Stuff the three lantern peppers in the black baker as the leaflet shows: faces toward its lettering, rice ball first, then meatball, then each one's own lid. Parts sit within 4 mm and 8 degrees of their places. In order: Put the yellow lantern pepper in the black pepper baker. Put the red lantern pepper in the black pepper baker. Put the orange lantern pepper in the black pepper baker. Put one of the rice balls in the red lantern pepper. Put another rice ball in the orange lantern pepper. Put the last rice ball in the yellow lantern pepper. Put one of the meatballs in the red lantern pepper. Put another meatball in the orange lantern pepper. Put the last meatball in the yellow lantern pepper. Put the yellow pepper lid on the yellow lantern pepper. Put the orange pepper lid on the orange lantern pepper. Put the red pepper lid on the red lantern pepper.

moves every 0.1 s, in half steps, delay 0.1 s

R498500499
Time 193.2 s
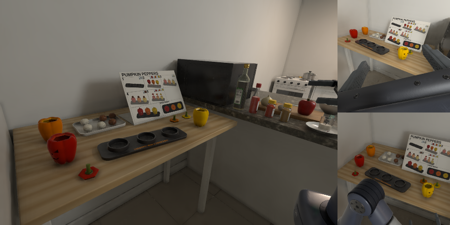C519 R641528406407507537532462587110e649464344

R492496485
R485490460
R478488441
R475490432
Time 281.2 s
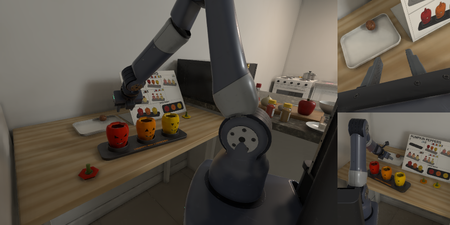C519 R452565434470571564590498544049e522461365

R408520556502512501500
R408522556500512500500
R412522557502512501500
R417524559501514502500
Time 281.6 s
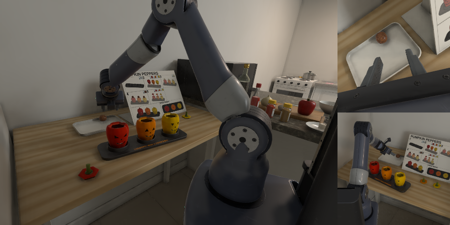C519 R432570446476571566593498536049e504472373

R431526554501514502500
R450526548502512501500
R473514527
R495502509
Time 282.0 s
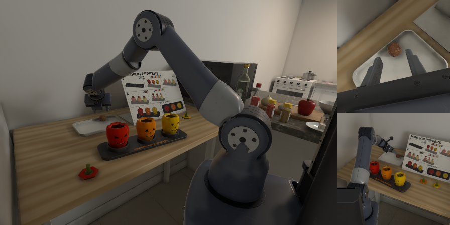C519 R418576457482570569596498527049e491487380

hold
R502498501499500502500
hold
hold
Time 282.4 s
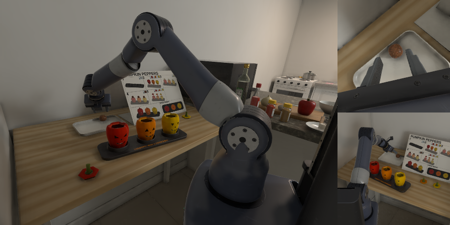C519 R418576457482570569596499527049e490488381

hold
hold
R502498499
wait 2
R497516518500502500500
R491536535500506500500
R490540539
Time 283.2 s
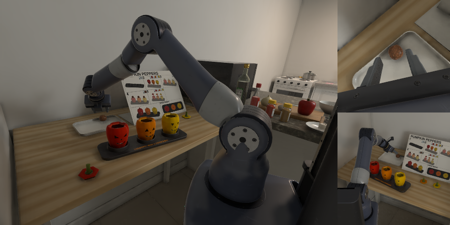C519 R417579460483570569597499525049e489490382

R493530531
R497522524
R497516518
R499510510
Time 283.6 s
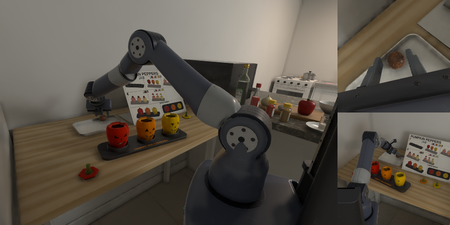C519 R415585466484570569597499524049e486498387

hold
hold
hold
R500498500500500500478
hold
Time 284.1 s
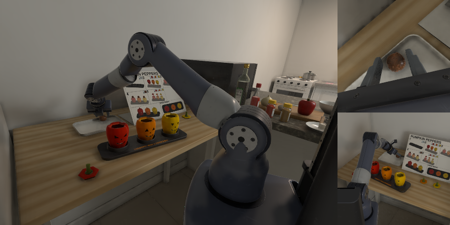C519 R415586467484570569597499524049e485500388

hold
R502498499
hold
hold
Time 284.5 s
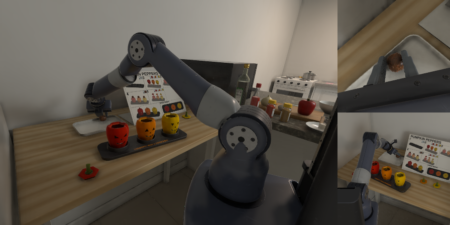C519 R415586467484570569597499524032e485500388

R504494499
R514474496500502500496
R530452490500506500500
R558446480500512500500
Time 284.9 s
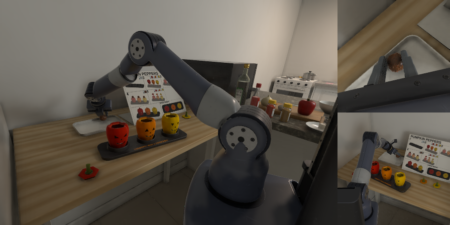C519 R416584467484570569597499523031e486498387

R584450471500516500500
R598458467500516500500
R605464465500518500500
R605468465500520500500
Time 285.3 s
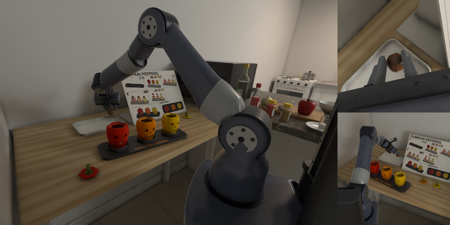C519 R432574461490570571599499514031e496483382

R605470465500520500500
R605472465498520499500
R605472465499520498500
R607472465499522498500
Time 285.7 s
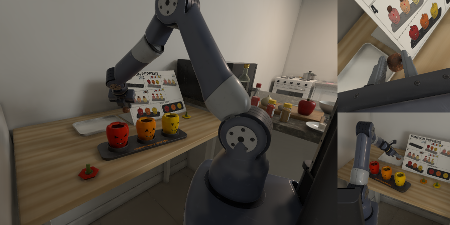C519 R454567453500570571600500500031e508471375

R605472465500524500500
R605472463500524500500
R607472464501524498500
R607474464498526499500
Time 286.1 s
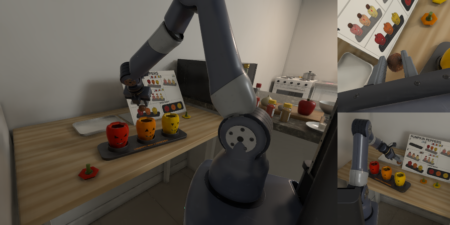C519 R476561446512570571599500484031e520462368

R607478464498528499500
R598488465501526498500
R588498470501524498500
R567514479500520500500
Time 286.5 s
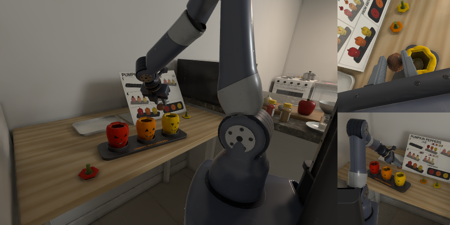C519 R499556437525570567594500466031e533457361

R544526484498516499500
R521530492
R507526498
R500516500
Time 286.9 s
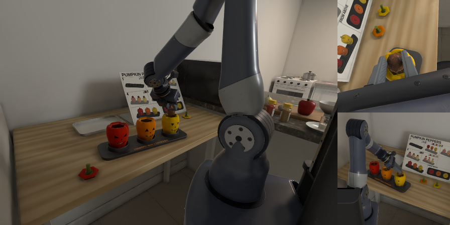C519 R509561434532570563590499455031e534456361

hold
hold
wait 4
R499500502
hold
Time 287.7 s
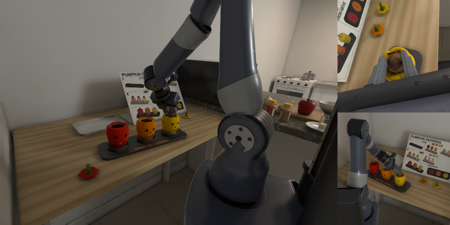C519 R509563434532570563590499455031e532457362

hold
hold
R501512498
R500522500502500501500
